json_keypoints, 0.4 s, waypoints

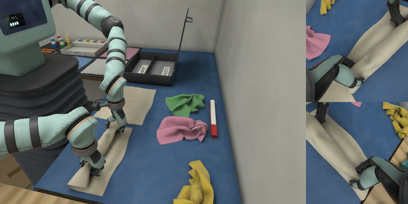R 372 -249 30, -62 -1 -78, 78 2 -62, 16, tips 13 25 105, 17 53 105, 3 55 106. L 371 -72 31, -62 -1 -78, -78 -2 62, 17, tips 13 -26 105, 18 -55 106, 4 -56 105. Base. Camera 662 -528 527, -21 79 -58, 97 25 0
{"right": {"points": [446.6, -248.0, 123.8, 357.6, -249.6, 41.2, 386.1, -249.1, 18.6], "thumb": [12.5, 25.0, 104.7], "index": [17.1, 53.5, 105.5], "middle": [3.4, 54.5, 105.6]}, "left": {"points": [445.3, -71.1, 124.7, 356.2, -72.7, 42.2, 385.3, -72.0, 19.1], "thumb": [12.9, -25.7, 104.6], "index": [17.7, -55.2, 105.5], "middle": [3.6, -55.7, 105.5]}, "base": [0.0, 0.0, 0.000]}

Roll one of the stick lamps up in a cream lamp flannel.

{"right": {"points": [461.2, -248.0, 112.2, 365.6, -249.7, 38.9, 380.4, -249.4, 22.9], "thumb": [13.8, 41.2, 99.5], "index": [16.9, 43.2, 102.3], "middle": [3.5, 49.4, 103.8]}, "left": {"points": [459.3, -71.1, 112.6, 363.6, -72.8, 39.3, 378.6, -72.5, 23.1], "thumb": [13.9, -41.2, 99.7], "index": [17.4, -45.0, 102.5], "middle": [3.7, -50.6, 103.9]}}
